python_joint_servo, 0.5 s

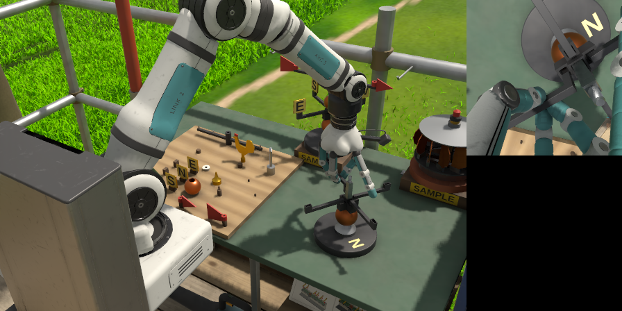R joints 22 30 101 0 48 -167, 565 -205 161, 0 0 -100, -81 59 0, 4, tips 0 -11 146, 100 -33 140, 6 8 146, -6 8 146, -90 -29 144. Torso joints 652. Base. Camera -421 -590 901, 68 49 -54, 56 -83 -5
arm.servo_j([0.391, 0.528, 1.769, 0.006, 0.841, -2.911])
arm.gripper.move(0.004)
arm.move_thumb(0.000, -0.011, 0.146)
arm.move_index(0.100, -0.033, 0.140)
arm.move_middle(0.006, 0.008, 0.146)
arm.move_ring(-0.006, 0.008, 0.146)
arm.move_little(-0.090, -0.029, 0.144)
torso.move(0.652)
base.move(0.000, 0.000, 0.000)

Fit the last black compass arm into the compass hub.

arm.servo_j([0.395, 0.543, 1.760, 0.022, 0.848, -2.926])
arm.gripper.move(0.000)
arm.move_thumb(0.000, 0.005, 0.136)
arm.move_index(0.100, -0.032, 0.141)
arm.move_middle(-0.002, -0.003, 0.138)
arm.move_ring(0.002, -0.004, 0.137)
arm.move_little(-0.089, -0.029, 0.145)
